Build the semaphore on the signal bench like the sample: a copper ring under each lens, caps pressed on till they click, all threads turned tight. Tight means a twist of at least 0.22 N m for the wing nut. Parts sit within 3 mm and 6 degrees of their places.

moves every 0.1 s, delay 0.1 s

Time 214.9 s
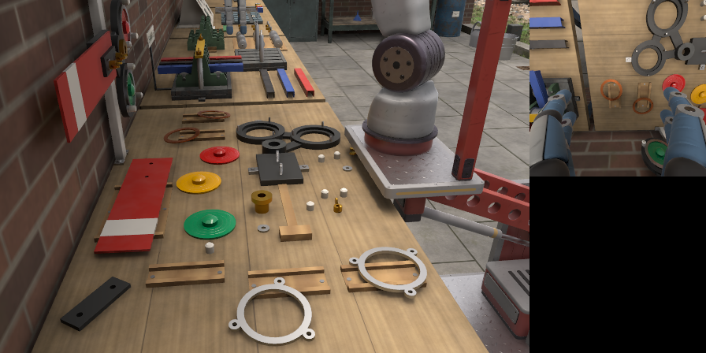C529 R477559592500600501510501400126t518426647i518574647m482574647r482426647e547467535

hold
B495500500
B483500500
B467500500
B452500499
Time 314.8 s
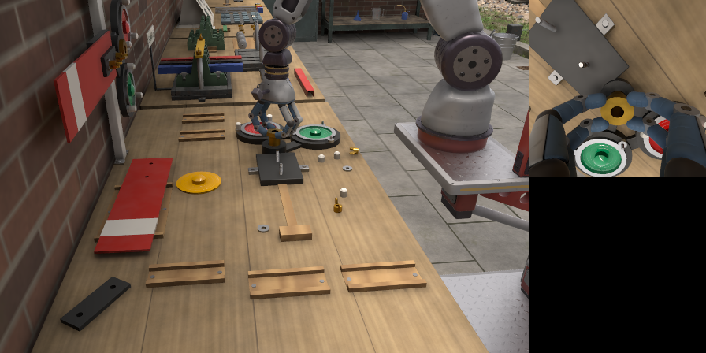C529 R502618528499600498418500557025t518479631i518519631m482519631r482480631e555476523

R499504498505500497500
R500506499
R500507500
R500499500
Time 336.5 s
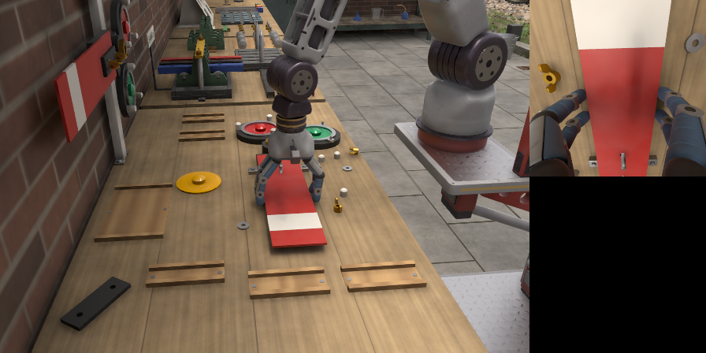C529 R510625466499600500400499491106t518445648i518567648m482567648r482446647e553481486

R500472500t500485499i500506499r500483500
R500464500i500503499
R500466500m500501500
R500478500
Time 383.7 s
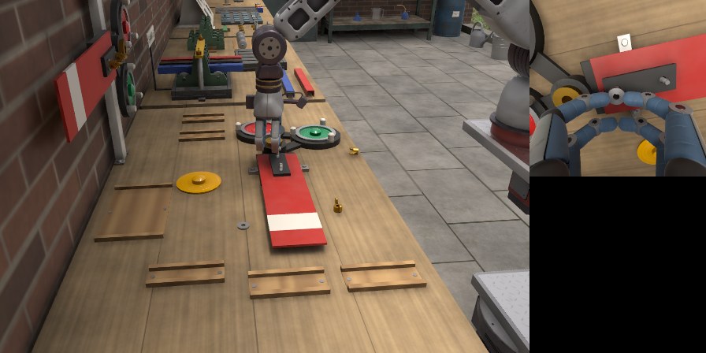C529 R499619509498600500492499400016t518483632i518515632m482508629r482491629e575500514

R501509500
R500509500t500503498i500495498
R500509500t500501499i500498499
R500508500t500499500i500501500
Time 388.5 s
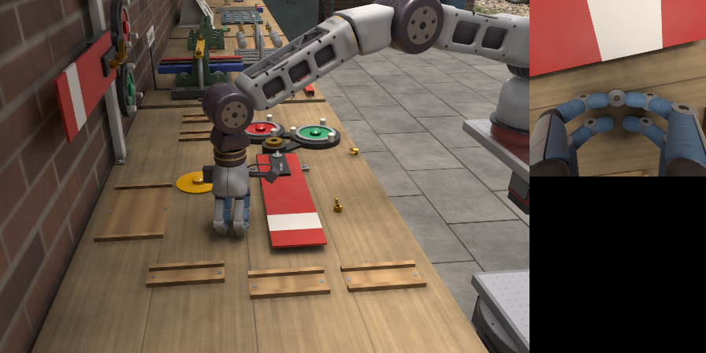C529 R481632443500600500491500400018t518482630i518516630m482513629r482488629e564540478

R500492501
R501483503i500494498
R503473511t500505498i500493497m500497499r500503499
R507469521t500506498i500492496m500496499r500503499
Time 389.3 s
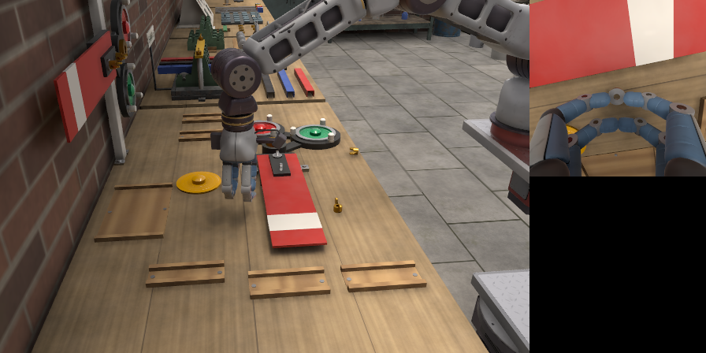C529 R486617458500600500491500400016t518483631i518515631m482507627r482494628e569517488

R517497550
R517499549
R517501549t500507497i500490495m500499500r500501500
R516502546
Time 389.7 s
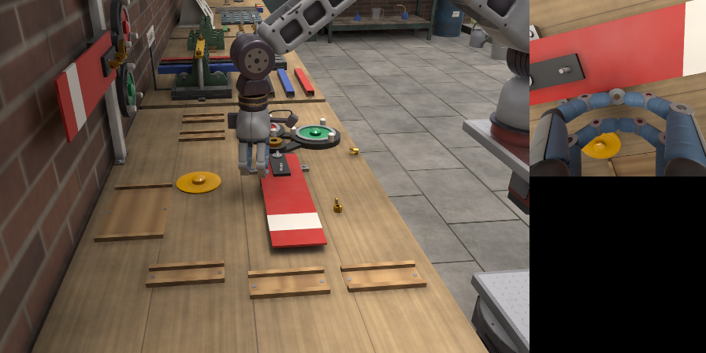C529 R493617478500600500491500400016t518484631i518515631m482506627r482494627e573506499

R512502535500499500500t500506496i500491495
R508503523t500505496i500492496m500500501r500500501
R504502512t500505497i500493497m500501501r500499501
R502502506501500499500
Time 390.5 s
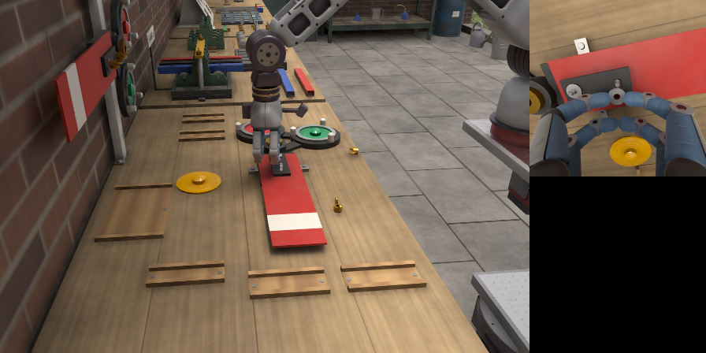C529 R498618492500600500492500400016t518483631i518515632m482508629r482492629e575502505

hold
Rt500505497r500501499
hold
hold
Ri500492496m500499499
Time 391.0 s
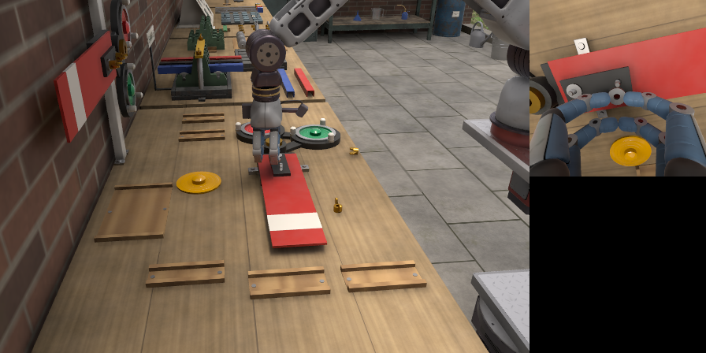C529 R498618492500600500492500400016t518484631i518515632m482508629r482492628e575502505

Rt500506497i500491496r500501500
R503501500499500501500i500491495m500498499r500502499
R507502499499500502500
R509502499499500502500
R506502499499500502500
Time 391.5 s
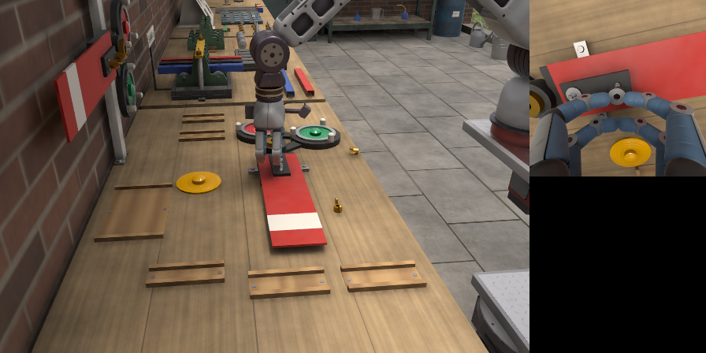C529 R500619492498600499492499400016t518484631i518515632m482507628r482493628e576501505

R503503500t500505497i500492496m500499500r500501500
R501505500
R500508500m500500499r500499500
R500509500t500504498i500494497m500500499r500499500
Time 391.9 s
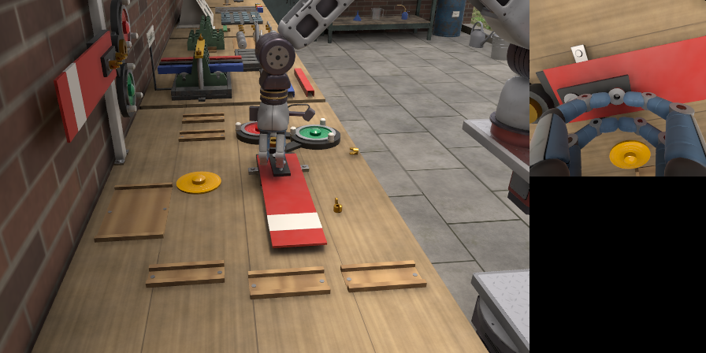C529 R501621492497600499492498400016t518484631i518515632m482507628r482493628e576501505

R500509500t500502499i500498499m500499500r500501500
R500508500t500499500i500501500m500500501r500501500
Rm500501501r500499500
R500502500t500498500i500501500
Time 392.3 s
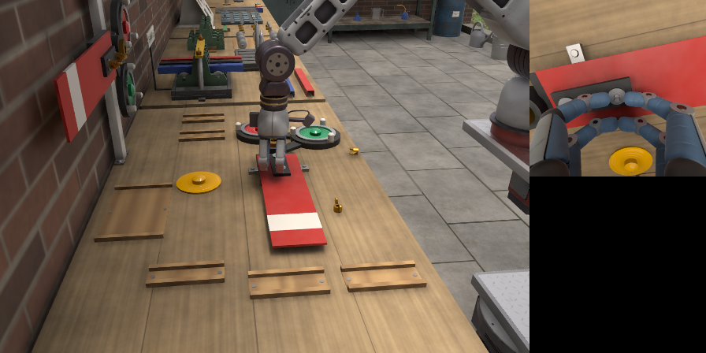C529 R501624492497600499492498400017t518483631i518516631m482508629r482492628e575502505

Rt500498500i500502500m500503500r500498500
Rt500497500i500504500m500508501r500492501
Rt500495499i500506499m500512501r500489501
Rt500497499i500504499m500510501r500490501
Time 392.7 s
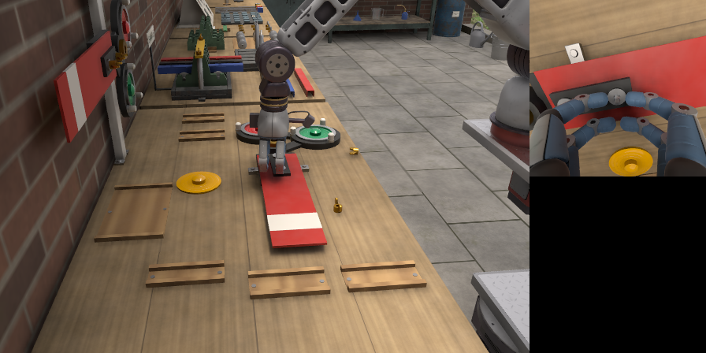C529 R501624492497600499492498400026t518478631i518520631m482517630r482484629e575502505

Rt500499500
Rt500501500r500497501
R501493499500499500500
R502485497500496500500t500504500i500499500m500499501r500501501
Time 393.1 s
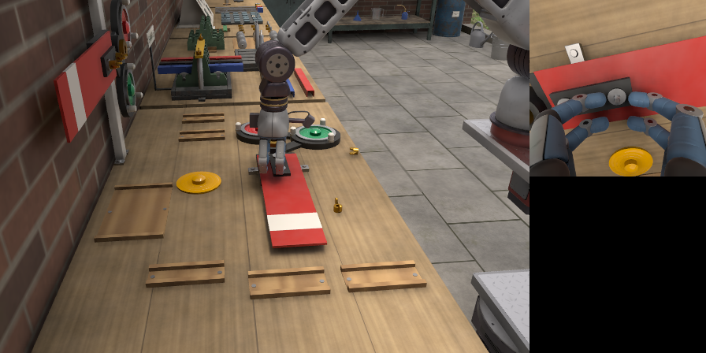C529 R501623492497600499493498400027t518479631i518522631m482520630r482480630e575502505

R508479492500488500500t500506500i500495500m500496500r500504500
R514479486500479500500m500495500r500505500
R520484480501471500500t500503500i500495500r500504500
R521490477501467500500t500500499i500498499m500498499r500502499
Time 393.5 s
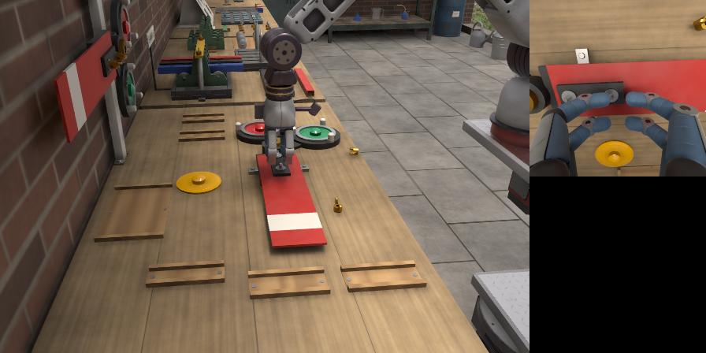C529 R506615486497600498519499402016t518484631i518517631m482516630r482484630e581495502

R523495476501466499500t500498500i500499500m500499500r500501500
R523497476501466499500t500498500
R523499476501465500500t500501499i500496499m500497499r500503499
R523500477500465500500t500501500i500499500m500500501r500501500
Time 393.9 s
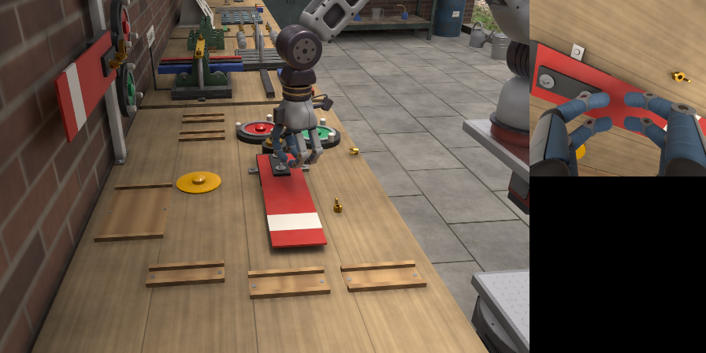C529 R515614477498600499563501422016t518483630i518515630m482515630r482485630e586491497

R523500477500465499500t500502500i500499500m500499500r500501500
R523501476500466499500t500501501i500501501m500501501r500499501
R523502476500465500500
R523504476500465500500
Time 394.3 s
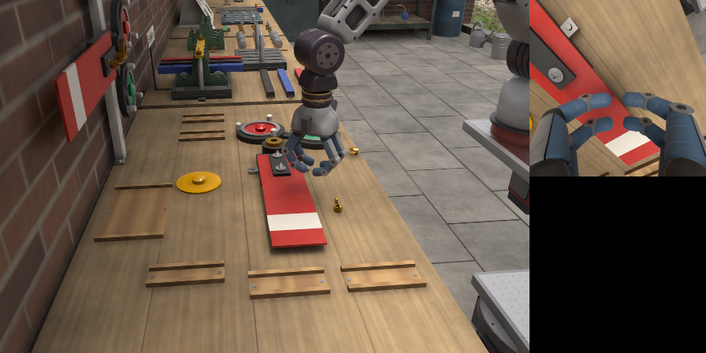C529 R525614467499600499592501461014t518485631i518515631m482515631r482485630e591489492

R522508477501466499500
R521512478501468499500
R517515483500474500500
R512514489499482500500
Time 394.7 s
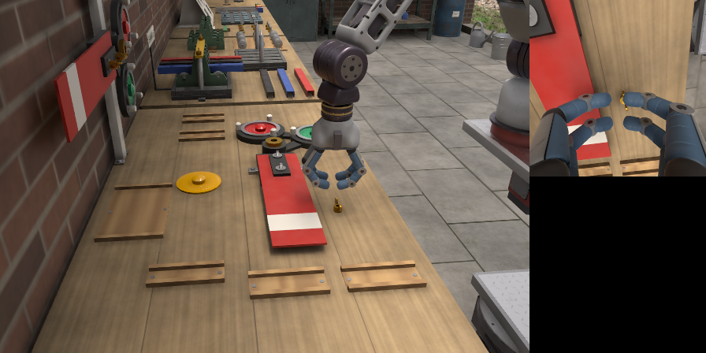C529 R533619458499600500600501507014t518485631i518515631m482515631r482485631e593489487

R505510494500491500500
R502504498
hold
hold
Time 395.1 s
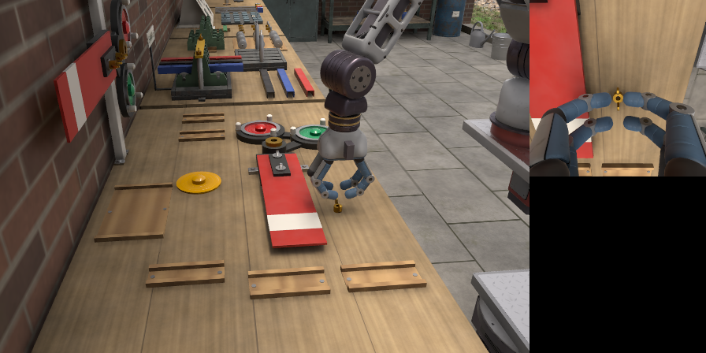C529 R534621457499600500599501512014t518485631i518515631m482515631r482485631e592490485

R500511500499500500500
R500521500t500502500i500498500m500498500r500502500
R500525501499500500500t500505500i500495500m500495500r500505500
R500518500t500505500i500495500m500495500
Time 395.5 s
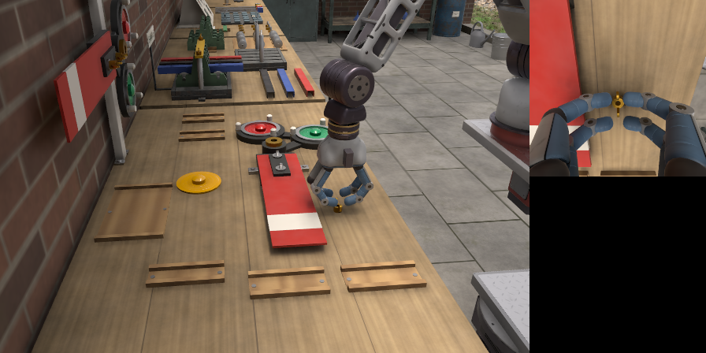C529 R534627457499600499599501512010t518487631i518513631m482513631r482487631e589493484

R500510500t500504500i500495500m500495500r500505500
Rt500504500i500495500m500495500r500505500
Rt500504500i500495500m500495500r500505500
Rt500500499i500498499m500498499r500502499
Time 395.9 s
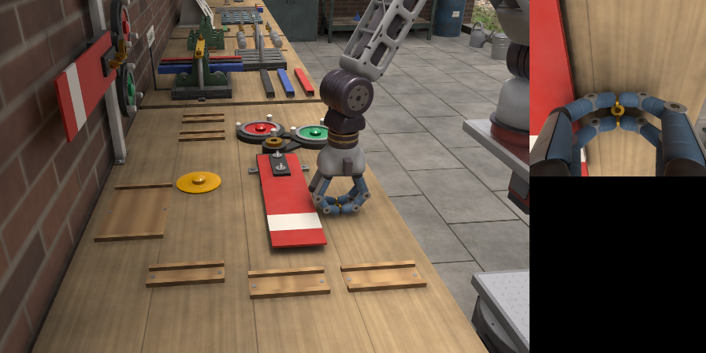C529 R534630457499600499599501512001t518492631i518508632m482508632r482492631e588494484

Rt500502497i500494496m500494496r500506496
Rt500505495i500490493m500490493r500510493
R500499500t500506496i500489493m500489493r500511493
R499491501i500490494
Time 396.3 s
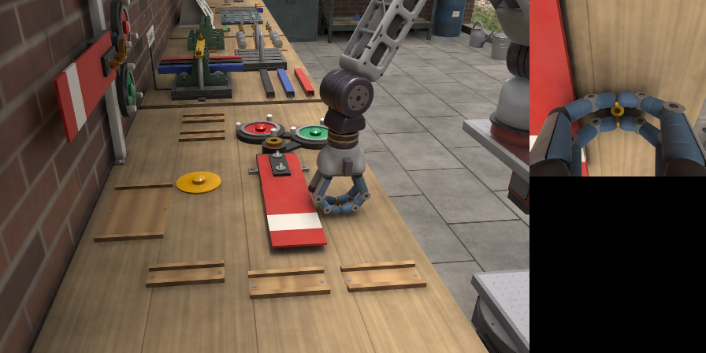C529 R534630457499600499599501512000t518492630i518507630m482508630r482492630e588494484

R497481504
R492472512500502500500
R486469521500503500500
R478474532500505500500
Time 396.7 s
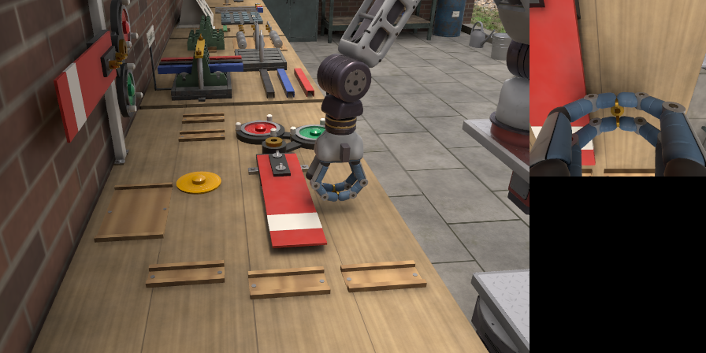C529 R531620461499600499599501510000t518492630i518507630m482508630r482492630e591489489

R473482539500506500500
R470490544500507499500
R470495546501507499500
R469499546501507500500
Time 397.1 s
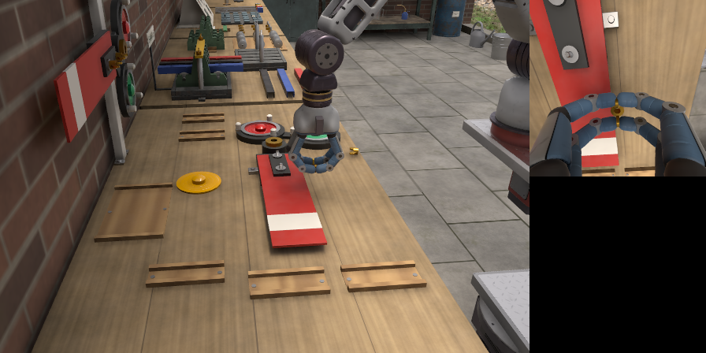C529 R520615479500600499600500501000t518492630i518507630m482508630r482492630e588490498

R469501546501507500500
R469502545500507500500
R471503543500507500500
R478503533500505500500
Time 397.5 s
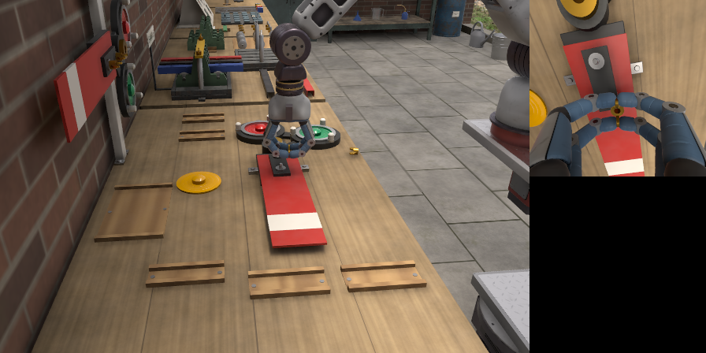C529 R508615497500600499600500491000t518492630i518507630m482508630r482492630e581495508

R485504522501504500500
R492503511
R496502506
hold
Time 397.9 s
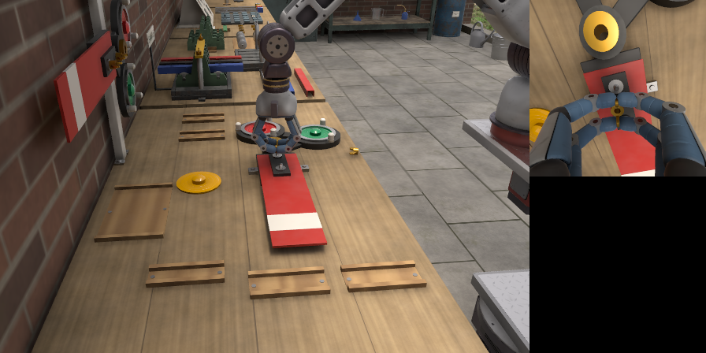C529 R503617503500600500599499488000t518492630i518507630m482508630r482492630e578497511

hold
hold
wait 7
R501501505499500500500
R502502510
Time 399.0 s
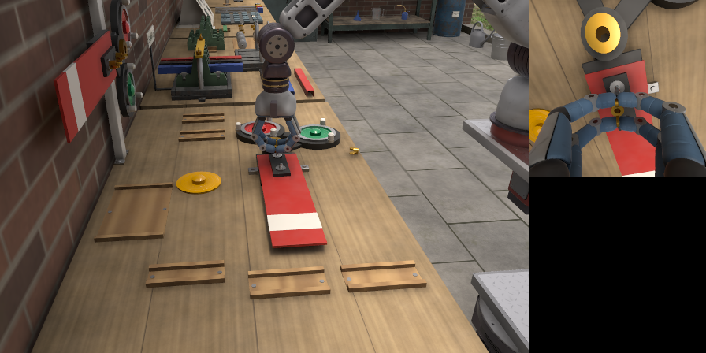C529 R503617503500600500599500488000t518492630i518507630m482508630r482492630e578497511

R502502512499500500500
R501501509499500500500
R501501507
R501501505
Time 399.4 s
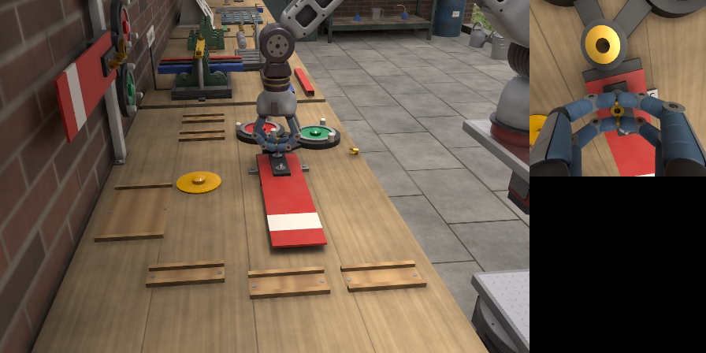C529 R504617508500600498599500488000t518492630i518507630m482508630r482492630e578497514

R501504503
R500506501
R500508500
R500507500
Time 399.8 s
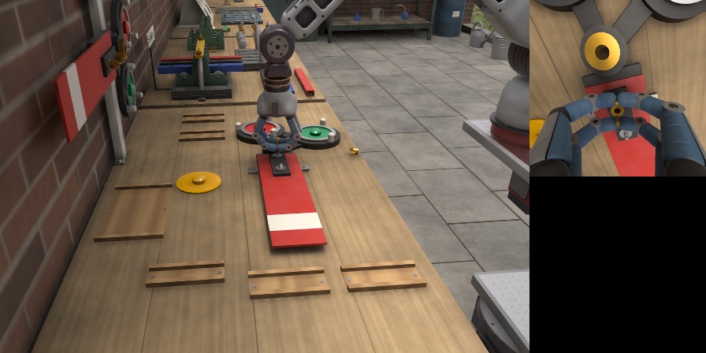C529 R504620509500600498599499488000t518492630i518507630m482508630r482492630e577498514

Rt500505498i500491495m500489493r500511493
hold
R500500500
hold
R500500500500504500500t500506496i500489493m500488491r500513491
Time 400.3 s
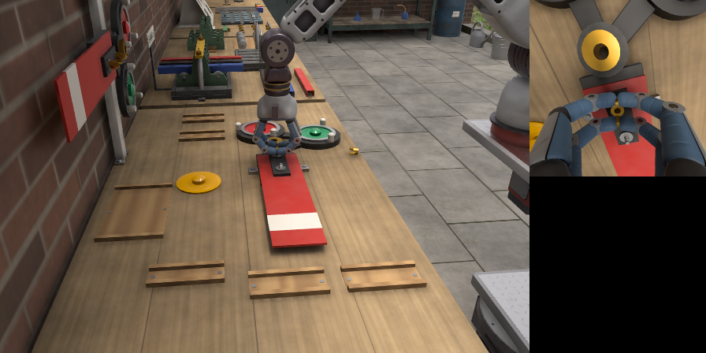C529 R504621509500600498599500488000t518492630i518507630m482508630r482492630e577498514

R500500500501524500500t500508495i500487491m500485489r500515489
R500500499502545500500i500486491
R500500499501557500500r500516489
R500500500501560500500
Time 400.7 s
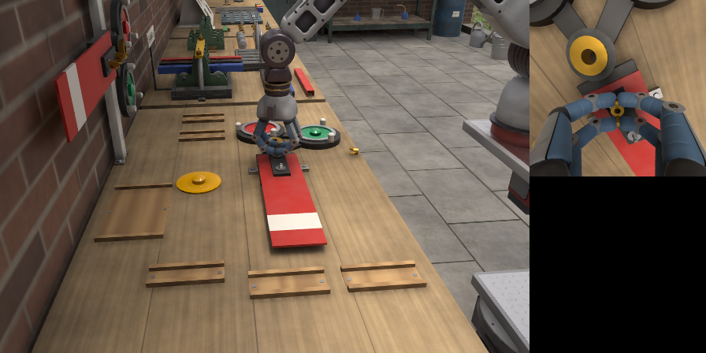C529 R504621509500600500586500449000t518492630i518507630m482508630r482492630e577498513

R500500500500561500500
R500500500500561500500
R500500500500561499500
R500500500500561499500
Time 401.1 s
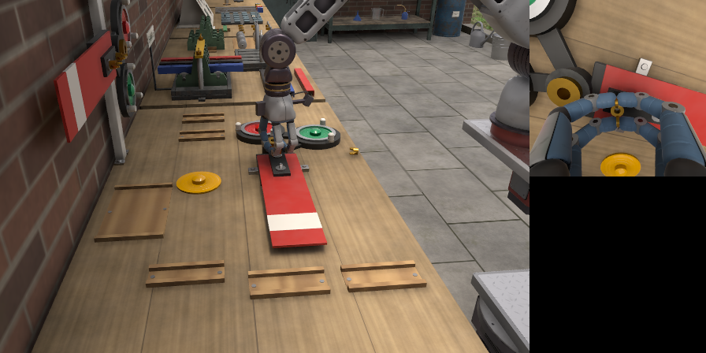C529 R504621509499600500519500402000t518492630i518507630m482508630r482492630e577498513

R500500500500561500500
R500500500501561500500
R500500500501560499500
R500500500500560499500
